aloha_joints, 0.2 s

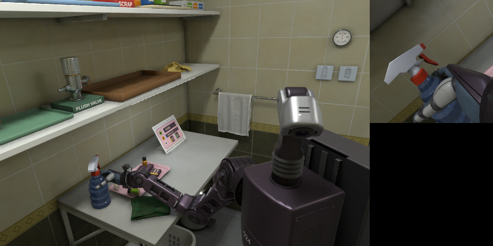R joints 8 30 45 89 37 -33 67, 481 -595 970, 99 8 -14, 8 -100 0, 81, tips 13 -11 103, 18 89 104, 4 90 105, -11 91 102, -24 88 86. Torso joints 641. Base. Camera 424 376 1564, -32 -87 -37, -93 36 -4
[0.133, 0.524, 0.785, 1.546, 0.643, -0.578, 1.164, 1.00, 0.013, -0.011, 0.103, 0.018, 0.089, 0.104, 0.004, 0.090, 0.105, -0.011, 0.091, 0.102, -0.024, 0.088, 0.086, 0.641, 0.000, 0.000, 0.000]

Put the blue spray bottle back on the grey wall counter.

[0.132, 0.524, 0.786, 1.546, 0.644, -0.577, 1.164, 0.98, 0.013, -0.001, 0.104, 0.018, 0.084, 0.105, 0.004, 0.083, 0.105, -0.011, 0.084, 0.102, -0.024, 0.084, 0.088, 0.641, 0.000, 0.000, 0.000]
